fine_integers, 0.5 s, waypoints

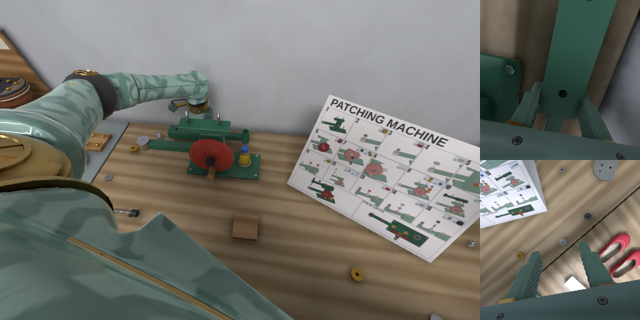R 429 -336 323, 20 1 -98, 0 -100 -1, 49. L 491 493 34, -1 1 -100, 88 48 0, 44. Base. Head 36 52. Camera 117 46 601, 49 36 -79, 59 -81 0
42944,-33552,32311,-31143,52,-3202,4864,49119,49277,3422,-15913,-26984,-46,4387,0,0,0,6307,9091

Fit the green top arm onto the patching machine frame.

42828,-33648,32326,-31130,54,-3220,4864,49263,49183,23149,-15934,-27018,-78,3369,-6,0,0,6298,9091
